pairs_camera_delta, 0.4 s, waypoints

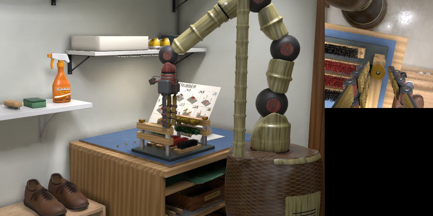R 24 56 1849, 0 99 17, -52 14 -84, 38. Base. Camera 541, 1 -99 -17

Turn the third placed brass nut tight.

position x=+1 y=+0 z=+0 rotation rx=+0.0 ry=-10.7 rz=-2.0 grip=-18 | base forward=+0 left=+0 turn_left=+0.0
